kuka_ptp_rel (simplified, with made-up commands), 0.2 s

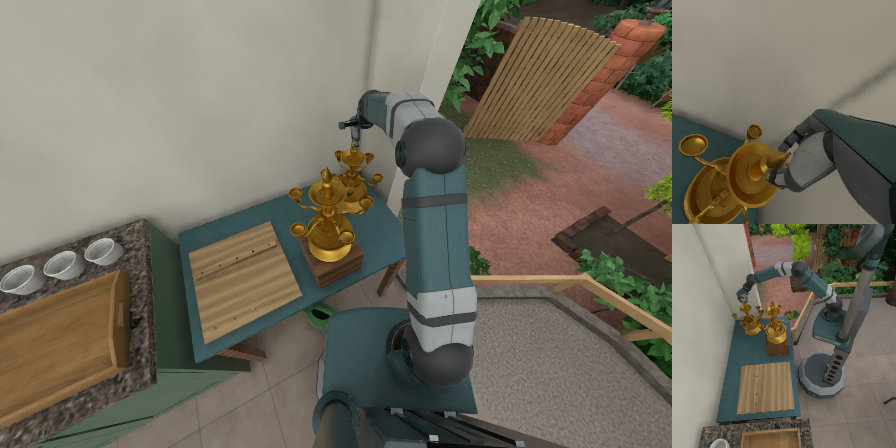R joints -10 42 72 29 1, 754 143 353, 0 1 -100, 99 17 0, 17, tips 15 25 124, 16 68 126, 7 45 70. Torso joints 715. Base. Head 3 56. Camera 11 177 895, 56 3 -83, 5 -100 0

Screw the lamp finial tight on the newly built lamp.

GRIP(14.8)
SET_thumb({thumb_x -11.0, thumb_y 3.0, thumb_z 0.0})
SET_index({index_x 11.3, index_y -4.5, index_z 0.0})
